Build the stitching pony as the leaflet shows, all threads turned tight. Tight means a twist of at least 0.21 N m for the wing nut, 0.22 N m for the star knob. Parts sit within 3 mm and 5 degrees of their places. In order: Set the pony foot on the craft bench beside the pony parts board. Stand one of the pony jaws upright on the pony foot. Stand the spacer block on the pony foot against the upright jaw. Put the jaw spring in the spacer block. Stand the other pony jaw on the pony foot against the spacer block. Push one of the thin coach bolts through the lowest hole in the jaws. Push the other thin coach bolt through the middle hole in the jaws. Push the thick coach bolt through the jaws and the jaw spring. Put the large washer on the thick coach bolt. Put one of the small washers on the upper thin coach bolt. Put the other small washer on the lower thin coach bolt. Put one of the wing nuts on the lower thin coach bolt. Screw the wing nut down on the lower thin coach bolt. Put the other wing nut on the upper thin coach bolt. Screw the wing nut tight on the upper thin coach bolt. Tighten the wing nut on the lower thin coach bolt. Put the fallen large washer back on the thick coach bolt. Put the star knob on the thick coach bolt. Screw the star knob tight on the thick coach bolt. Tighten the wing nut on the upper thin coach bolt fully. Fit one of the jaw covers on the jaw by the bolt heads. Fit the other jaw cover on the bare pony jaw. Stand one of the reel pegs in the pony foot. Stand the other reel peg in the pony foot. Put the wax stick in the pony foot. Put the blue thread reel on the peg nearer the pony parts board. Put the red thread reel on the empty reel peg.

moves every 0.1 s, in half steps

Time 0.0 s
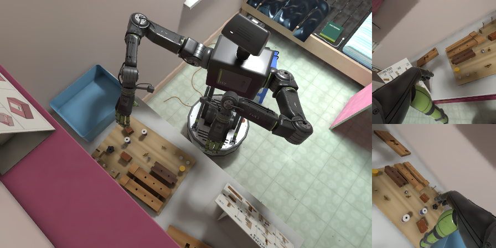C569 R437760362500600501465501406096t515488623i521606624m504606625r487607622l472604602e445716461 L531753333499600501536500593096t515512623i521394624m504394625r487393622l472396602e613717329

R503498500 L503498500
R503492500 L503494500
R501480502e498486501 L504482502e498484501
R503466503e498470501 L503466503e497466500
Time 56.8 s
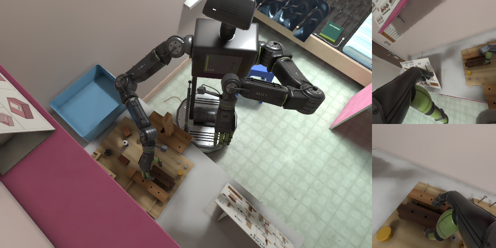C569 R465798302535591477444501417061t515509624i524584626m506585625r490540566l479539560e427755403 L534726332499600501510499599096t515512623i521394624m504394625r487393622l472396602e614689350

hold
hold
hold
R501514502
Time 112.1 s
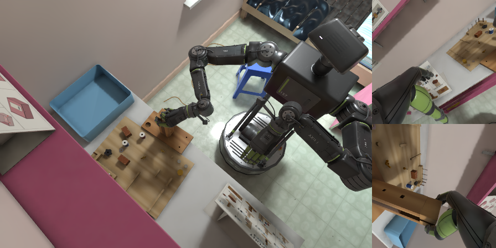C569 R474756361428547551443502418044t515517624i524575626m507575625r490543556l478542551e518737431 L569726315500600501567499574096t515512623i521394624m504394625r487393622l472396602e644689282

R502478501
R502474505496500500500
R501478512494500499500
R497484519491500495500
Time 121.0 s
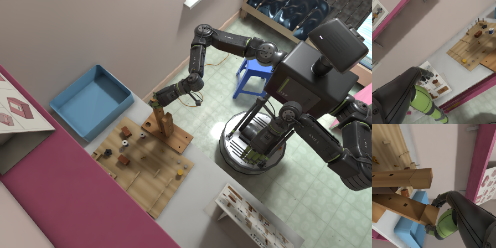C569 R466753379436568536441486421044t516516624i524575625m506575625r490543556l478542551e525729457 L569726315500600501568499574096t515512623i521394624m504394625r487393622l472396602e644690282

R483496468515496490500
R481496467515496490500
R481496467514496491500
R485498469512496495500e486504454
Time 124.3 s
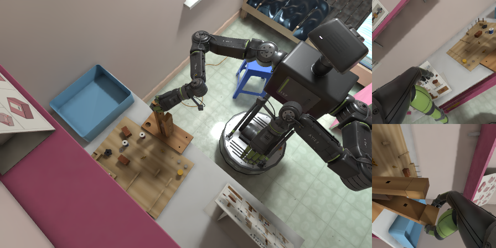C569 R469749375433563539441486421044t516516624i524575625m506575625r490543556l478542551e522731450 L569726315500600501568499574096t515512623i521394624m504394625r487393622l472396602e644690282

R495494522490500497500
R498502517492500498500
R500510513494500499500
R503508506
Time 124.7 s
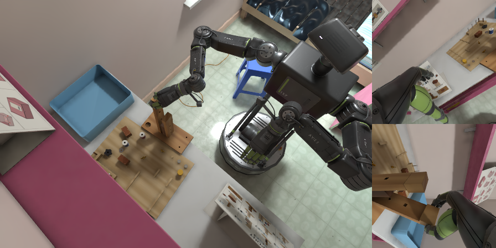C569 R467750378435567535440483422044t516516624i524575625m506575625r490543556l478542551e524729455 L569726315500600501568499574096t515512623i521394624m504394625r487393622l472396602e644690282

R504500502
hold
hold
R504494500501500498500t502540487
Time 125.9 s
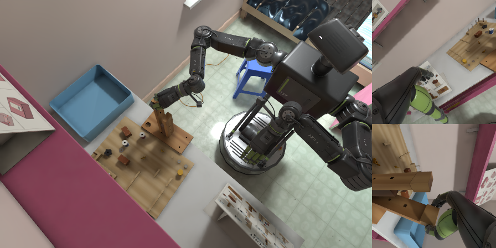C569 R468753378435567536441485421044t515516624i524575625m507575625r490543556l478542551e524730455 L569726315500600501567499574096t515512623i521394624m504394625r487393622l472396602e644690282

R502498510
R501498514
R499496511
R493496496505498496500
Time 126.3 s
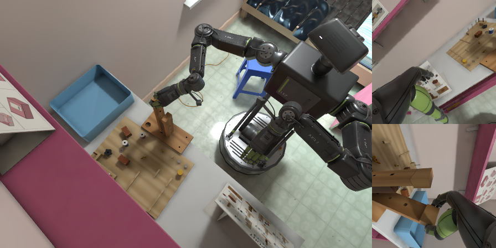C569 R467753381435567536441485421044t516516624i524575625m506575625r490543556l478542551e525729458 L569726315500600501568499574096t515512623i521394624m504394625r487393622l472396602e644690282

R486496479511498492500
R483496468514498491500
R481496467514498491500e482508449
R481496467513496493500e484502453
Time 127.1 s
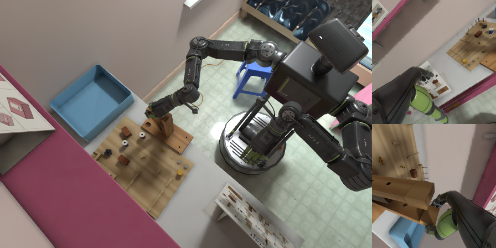C569 R464753368435562544444501417044t515516624i524575625m507575625r490543556l478542551e519732441 L569726315500600501567499574096t515512623i521394624m504394625r487393622l472396602e644689282

R535494478509496516500
R526496480509504514500
R520500484509512509500
R522502484507506508500
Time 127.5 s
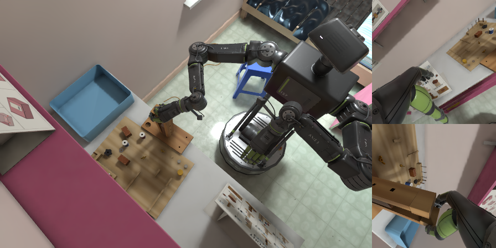C569 R468752364432553551441501419044t514516624i524575625m506575626r490543556l478542551e518735435 L569726315500600501568499574096t515512623i521394624m504394625r487393622l472396602e644689282

R525502486505498507500
R525504491505496507500
R522506493503498506500
R514506496
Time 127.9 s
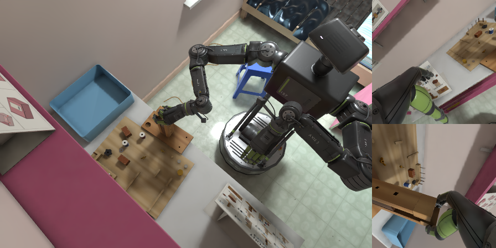C569 R472752362428547550443500418044t513517624i523575625m506575626r490543556l478542551e518736432 L569726315500600501568499574096t515512623i521394624m504394625r487393622l472396602e644689282

R505506498503500499500 L503498499
hold
hold
R504498502
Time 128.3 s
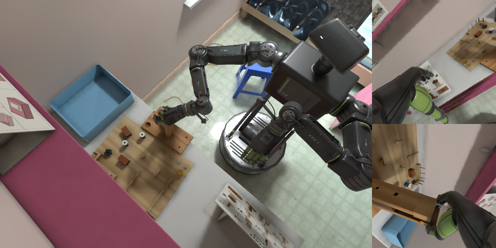C569 R472752362428547551442500418044t513517624i523575625m506575626r490543556l478542551e518736432 L569726315500600501568499574096t515512623i521394624m504394625r487393622l472396602e644689282

R504488502
R502484505498500499500
R499480511496500500500
R500484518492500498500
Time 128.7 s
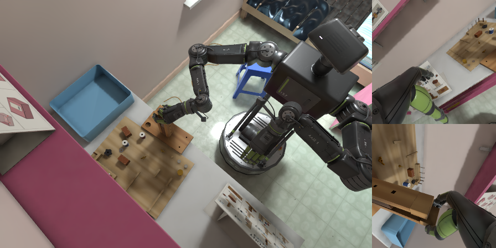C569 R472750363428549550442500418044t514516624i524575625m506575626r490543556l478542551e518735433 L569726315500600501568499574096t515512623i521394624m504394625r487393622l472396602e644689282

R498488521490500497500
R497494523488500496500
R495494522488500496500
R495494522488502496500
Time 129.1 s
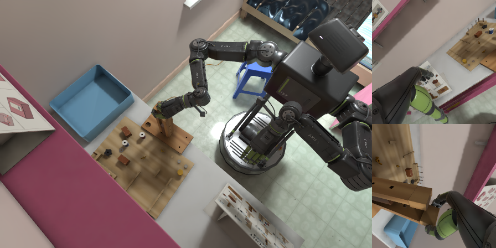C569 R471749368430555546442494419044t514516624i524575625m506575625r490543556l478542551e519734439 L569726315500600501568499574096t515512623i521394624m504394625r487393622l472396602e644689282

R498494521488502496500
R497494523489500499500
R497494523489500499500
R497494523488502496500
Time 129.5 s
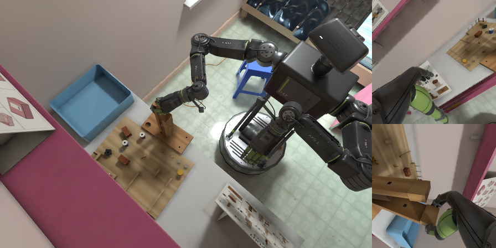C569 R469749373432560542441489420044t514516624i524575625m506575625r490543556l478542551e521732446 L569726315500600501567499574096t515512623i521394624m504394625r487393622l472396602e644689282

R497494523488502496500t505540487
R495494522488500498500
R496494520490500497500
R500502518492500498500
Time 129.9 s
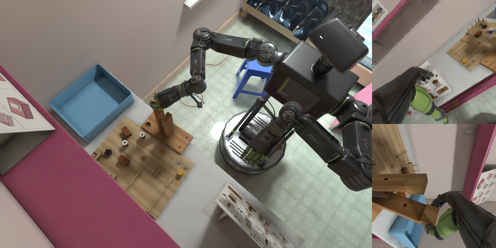C569 R468749377433565537440484421044t515516624i524575625m507575625r490543556l478542551e523730453 L569726315500600501568499574096t515512623i521394624m504394625r487393622l472396602e644689282

R501510512494500499500
R502508505
hold
hold
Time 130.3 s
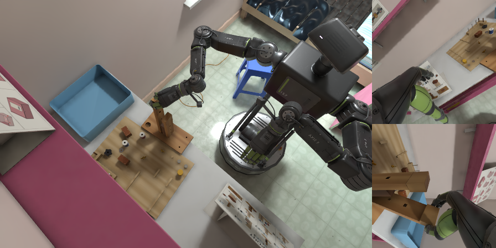C569 R468751378434566536440483422044t515516624i524575625m507575625r490543556l478542551e524730455 L569726315500600501568499574096t515512623i521394624m504394625r487393622l472396602e644689282

hold
R504494502
R504494502499500497500
R502498501
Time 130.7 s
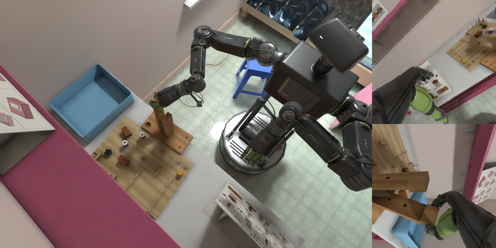C569 R468751379435567536440483422044t515516624i524575625m507575625r490543556l478542551e524730455 L569726315500600501567499574096t515512623i521394624m504394625r487393622l472396602e644689282

R501504498
R503506499
R504506500
R504502500
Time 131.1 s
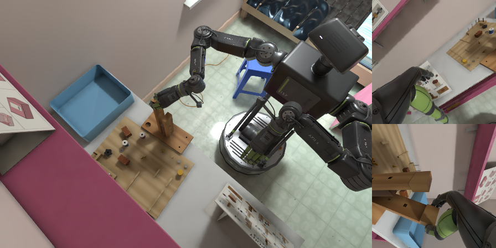C569 R468753379435567536440483422044t515516624i524575625m507575625r490543556l478542551e524730455 L569726315500600501567499574096t515512623i521394624m504394625r487393622l472396602e644689282

R504500500
hold
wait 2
R502498501
R501500503
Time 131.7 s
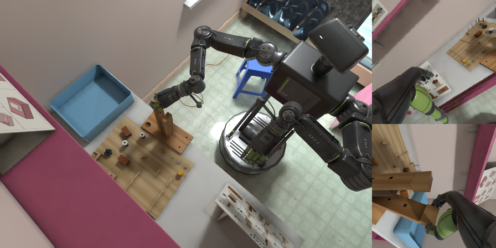C569 R468753379435567536440483422044t515516624i524575625m507575625r490543556l478542551e524730455 L569726315500600501568499574096t515512623i521394624m504394625r487393622l472396602e644689282

R502500505
R505500507
R506498510
R502498510503498499500
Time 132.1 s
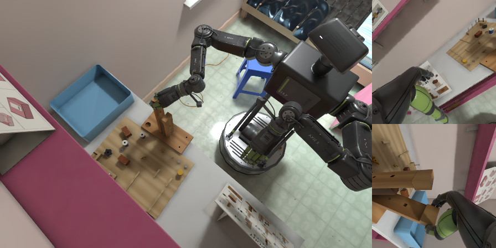C569 R468754380434567536440483422044t516516624i524575625m506575625r490543556l478542551e525730457 L569726315500600501568499574096t515512623i521394624m504394625r487393622l472396602e644689282

R491496495506498497500
R484496478511496492500
R483496468515496490500
R481496467515496490500t501540487e481502454
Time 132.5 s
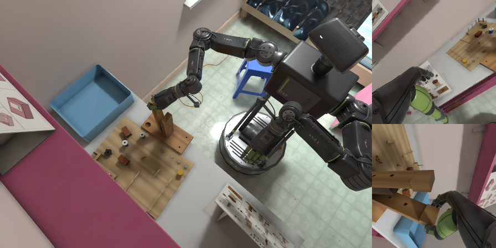C569 R464754377437567539442492419044t517516624i524575625m506575625r490543556l478542551e522731452 L569726315500600501568499574096t515512623i521394624m504394625r487393622l472396602e644689282

R483498468514496491500e484504453
R487500468513496493500e487506457
R504502471512494502500
R524502472512494511500
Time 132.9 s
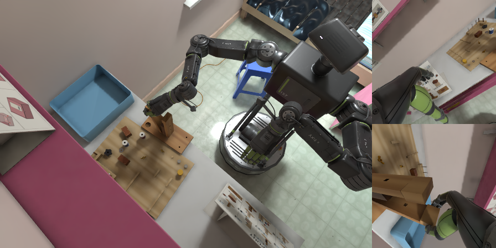C569 R461753370437565543444501417044t515516624i523575625m506575625r490543556l478542551e519732443 L569726315500600501568499574096t515512623i521394624m504394625r487393622l472396602e644690282

R535502473512494516500
R535504478510498515500
R528506481510504512500
R523508483509510509500
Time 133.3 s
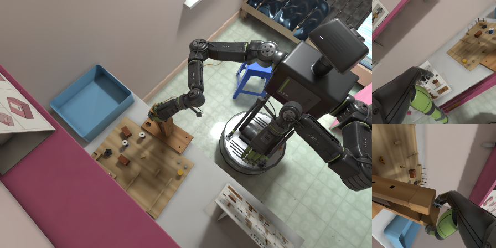C569 R467752366431554547445501417044t514516624i523575625m506575625r490543556l478542551e519734437 L569726315500600501568499574096t515512623i521394624m504394625r487393622l472396602e644690282

R524510485508506506500
R524510488506498506500
R524512493506496506500
R522512493506498506500t506540487i499479494
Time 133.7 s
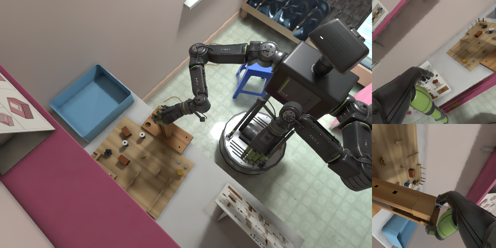C569 R471752363428548550444501417044t513516624i523575625m506575625r490543556l478542551e518735433 L569726315500600501567499574096t515512623i521394624m504394625r487393622l472396602e644690282

R514512496
hold
hold
hold
R503502504
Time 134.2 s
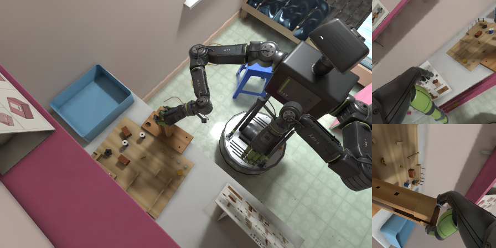C569 R473752362427546550444501417044t513516624i523574625m506575625r490543556l478542551e518736432 L569726315500600501568499574096t515512623i521394624m504394625r487393622l472396602e644690282

R502492505
R499490511497500496500
R497490519491502495500
R499492522488500496500
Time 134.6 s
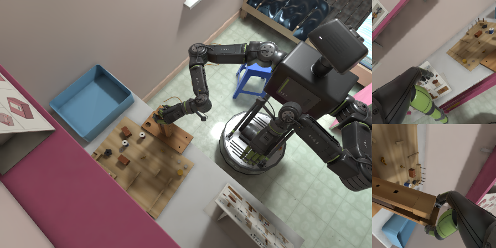C569 R472751364429549550443501418044t516516624i524574625m507575625r490543556l478542551e518735434 L569726315500600501568499574096t515512623i521394624m504394625r487393622l472396602e644690282

R499492522490500497500
R498492521490502497500
R496494520490500497500
R497494519490500497500
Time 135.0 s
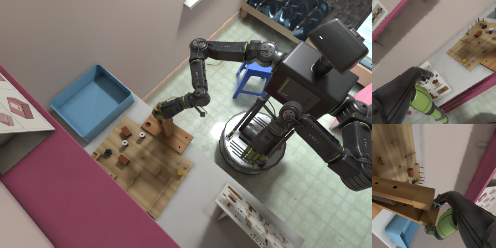C569 R471751368430555546443496418044t516516624i524574625m507575625r490543556l478542551e519734441 L569726315500600501568499574096t515512623i521394624m504394625r487393622l472396602e644690282

R498494517490500497500
R499496511
R503496504
hold
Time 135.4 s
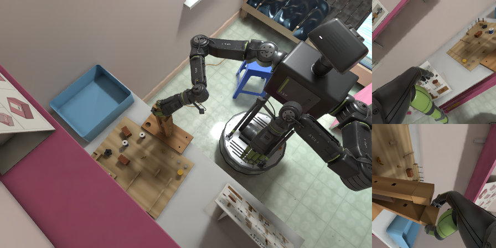C569 R470751371431557543443493418044t516516624i524574625m507575625r490543556l478542551e520733444 L569726315500600501568499574096t515512623i521394624m504394625r487393622l472396602e644690282

hold
R503496499497502501500
R503498499
R504500500
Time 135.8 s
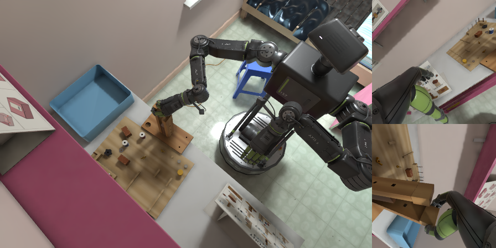C569 R470751370431558543442492419044t516516624i524574625m507575625r490543556l478542551e520733444 L569726315500600501567499574096t515512623i521394624m504394625r487393622l472396602e644690282

R506500501
R505500503
R506500506
R507500508
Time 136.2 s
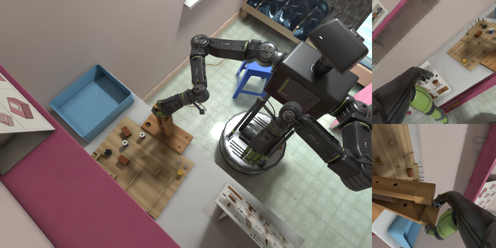C569 R471752371431558543442492419044t516516624i524574625m507575625r490543556l478542551e520733445 L569726315500600501568499574096t515512623i521394624m504394625r487393622l472396602e644690282

R507498508
hold
hold
R504498500
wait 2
R503498499
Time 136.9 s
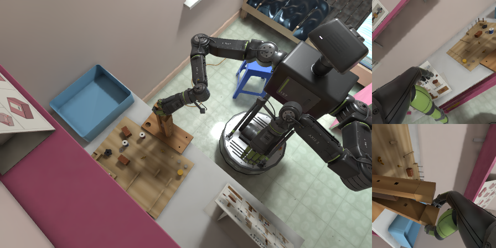C569 R471752372431558543442492419044t516516624i524575625m507574625r490543556l478542551e521733446 L569726315500600501567499574096t515512623i521394624m504394625r487393622l472396602e644690282

R499500497503500499500
R496500491506500497500
R491500484508498493500
R488502480508498493500
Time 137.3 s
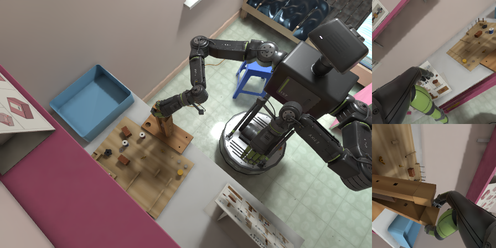C569 R469752370432558545443496418044t516516624i524575625m506575625r490543556l478542551e520734443 L569726315500600501568499574096t515512623i521394624m504394625r487393622l472396602e644690282

R488502480510498494500
R496502482510498498500
R504502484508496502500
R510502485507500504500
